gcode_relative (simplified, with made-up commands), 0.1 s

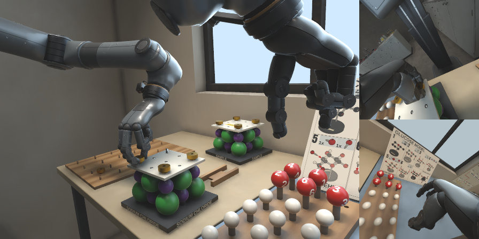R 502 -400 244, 0 0 -100, 92 -40 0, 40, tips 17 8 124, 27 84 125, 6 44 75, -13 40 67. L 429 -38 130, 0 -2 -100, 96 29 -1, 18, tips 17 -32 123, 25 -65 124, 6 -66 124, -13 -41 57. Base. Camera 174 -570 329, 57 80 -20, 80 -59 -8

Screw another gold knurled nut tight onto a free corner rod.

T1 G91 G1 X0.0 Y0.0 Z0.0 A0.0 B0.0 C0.0 S39.5
T2 G91 G1 X0.0 Y0.0 Z-0.3 A-0.1 B-0.2 C-5.5 S4.3
T2 M100 (thumb) 0.3 5.8 1.6
T2 M100 (index) 0.0 -2.8 0.5
T2 M100 (middle) 0.0 -3.5 1.0
